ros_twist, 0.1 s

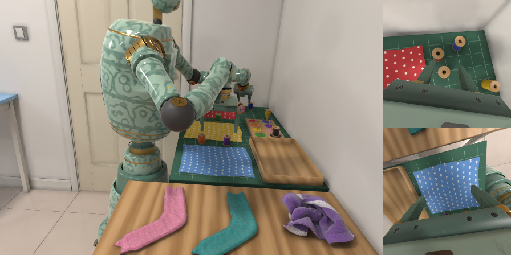R 341 -250 163, 1 0 -100, -100 0 -1, 110. L 538 490 80, 20 54 -82, 94 -34 0, 56. Base. Camera 270 -1186 521, -3 93 -36, 100 5 4

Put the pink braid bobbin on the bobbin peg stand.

right_twist: {linear: {x: 0.000, y: 0.000, z: 0.000}, angular: {x: 0.00, y: 0.00, z: 0.00}}
right_gripper: {position: 0.110}
left_twist: {linear: {x: 0.003, y: 0.009, z: -0.044}, angular: {x: 0.00, y: 0.00, z: 0.00}}
left_gripper: {position: 0.056}
cmd_vel: {linear: {x: 0.000, y: 0.000}, angular: {z: 0.00}}
